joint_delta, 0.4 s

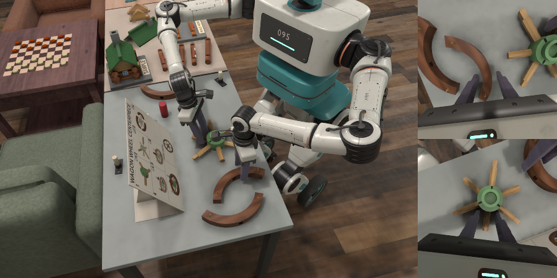R joints 89 34 -106 98 -80 68 -64, 423 -97 34, -14 20 -97, 83 56 0, 45. L joints 88 32 -103 105 -96 77 48, 421 113 31, 0 0 -100, -45 -89 0, 54. Torso joints 222. Base. Camera 852 521 910, -38 -52 -77, -77 64 -5

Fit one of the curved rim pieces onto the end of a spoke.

R494493476491495473495500 L488494483488486480498500 T501 B500500500
